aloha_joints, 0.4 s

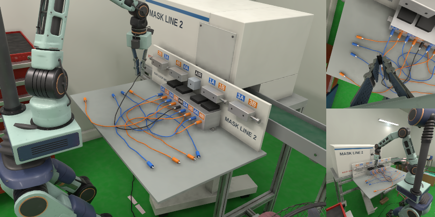R joints -48 17 -35 107 15 55 -33, 467 158 180, 7 6 -100, 64 -77 -1, 12. Torso joints 295. Base. Camera -151 -991 696, 48 73 -48, 85 -53 5
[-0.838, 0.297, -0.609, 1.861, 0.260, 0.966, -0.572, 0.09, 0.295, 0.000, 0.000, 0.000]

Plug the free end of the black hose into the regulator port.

[-0.683, 0.421, -0.664, 1.722, 0.335, 1.015, -0.487, 0.00, 0.295, 0.000, 0.000, 0.000]
